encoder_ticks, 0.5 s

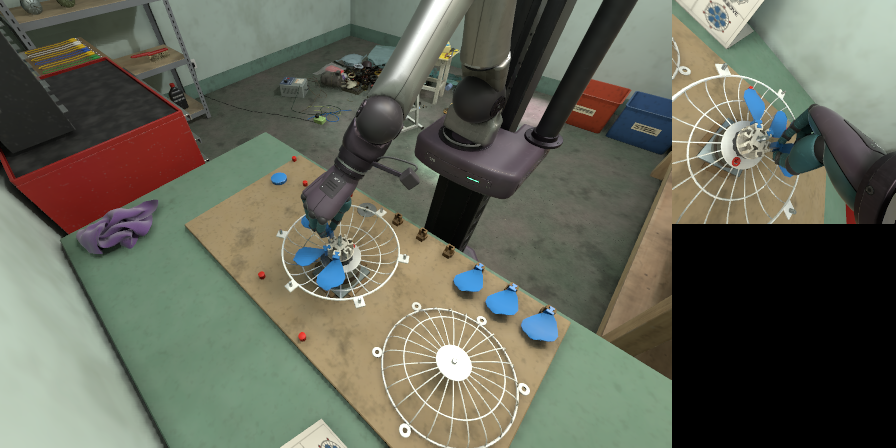R joints 9 18 8 115 -46 14 36, 538 -39 151, 0 -19 -98, 100 -1 0, 4, tips 15 31 124, 16 56 126, 7 44 66, -10 42 59, -21 41 53. Torso joints 668. Base. Camera 795 263 626, -45 -48 -76, -70 71 -3
2156,2254,2141,3355,1524,2202,2460,4,15,31,124,16,56,126,7,44,66,-10,42,59,-21,41,53,668,0,0,2048

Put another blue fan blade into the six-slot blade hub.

2129,2264,2110,3360,1496,2185,2492,0,15,37,123,17,51,124,6,44,65,-10,42,59,-21,41,52,668,0,0,2048
